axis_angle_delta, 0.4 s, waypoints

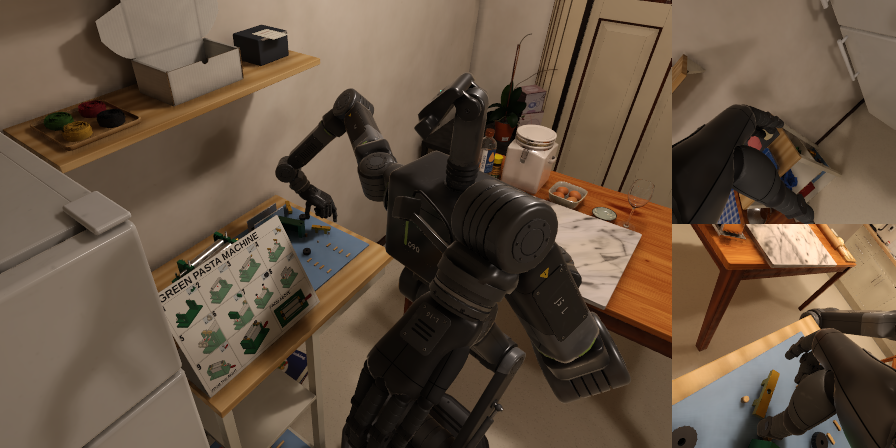R -71 -586 73, 0 0 -100, -64 77 0, 57, tips 15 -2 125, 15 96 126, 6 44 74, -10 40 66, -21 39 60. L 513 322 622, 0 0 -100, -100 0 0, 96, tips 15 12 123, 21 -106 124, 4 -106 125, -13 -107 122, -28 -104 102. Base. Camera 746 514 1090, -50 -62 -61, -77 63 -2

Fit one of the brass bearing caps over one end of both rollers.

right position: 0.5 0.3 -3.7; rotation: -0.81 0.32 -0.49 0.1; gripper: 5.7; thumb: 0.0 0.0 0.0; index: 0.0 0.0 0.0; middle: 0.0 -0.1 -0.1; ring: 0.0 0.0 0.0; little: 0.0 0.0 -0.1
left position: 0.0 0.0 0.0
base: 0.0 0.0 0.0
